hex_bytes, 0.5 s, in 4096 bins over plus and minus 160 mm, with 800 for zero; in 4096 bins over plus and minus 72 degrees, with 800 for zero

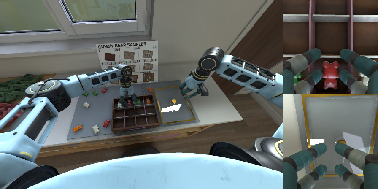R 252 435 301, 0 100 0, -99 0 -11, 11, tips 19 -13 131, 19 14 131, -19 14 131, -19 -14 131. L -82 542 294, 5 92 -38, -99 0 -12, 26, tips 18 21 131, 19 -21 131, -19 -21 131, -19 21 131. Base. Camera 593, 0 83 56, 100 0 0

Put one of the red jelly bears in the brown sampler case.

800800800800800800E6C8008008008008008008008008008008008008728D758D7A57D68E3C338008008008008008008008027FF8007F27FC800800800
